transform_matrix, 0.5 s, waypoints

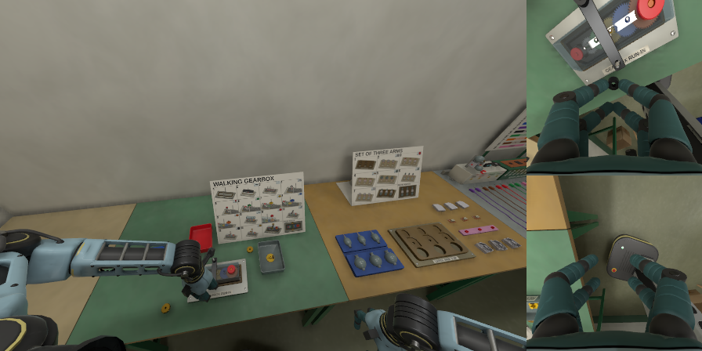R 262 -255 128, -1 0 -100, -95 -32 1, 41, tips 19 -29 131, 19 28 131, -19 28 131, -19 -29 131. L 282 249 109, -5 1 -100, -17 -98 0, 11, tips 19 13 130, 19 -15 130, -19 -8 129, -19 4 130. Base. Camera 135 16 780, 74 15 -66, 20 -98 0
right matrix: 0.320 -0.947 -0.006 0.262 -0.947 -0.320 0.001 -0.255 -0.003 0.005 -1.000 0.128; gripper: 0.041; thumb: 0.019 -0.029 0.131; index: 0.019 0.028 0.131; middle: -0.019 0.028 0.131; ring: -0.019 -0.029 0.131
left matrix: 0.984 -0.173 -0.054 0.282 -0.173 -0.985 0.008 0.249 -0.054 0.001 -0.999 0.109; gripper: 0.011; thumb: 0.019 0.013 0.130; index: 0.019 -0.015 0.130; middle: -0.019 -0.008 0.129; ring: -0.019 0.004 0.130
base: 0.000 0.000 0.000

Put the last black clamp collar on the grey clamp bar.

right matrix: 0.320 -0.947 -0.006 0.261 -0.948 -0.320 0.001 -0.255 -0.003 0.005 -1.000 0.129; index: 0.019 0.029 0.131; middle: -0.019 0.029 0.131
left matrix: 0.983 -0.173 -0.054 0.291 -0.173 -0.985 0.007 0.244 -0.054 0.002 -0.999 0.113; gripper: 0.000; thumb: 0.019 0.008 0.129; index: 0.019 -0.006 0.127; middle: -0.019 -0.002 0.127; ring: -0.019 -0.002 0.127
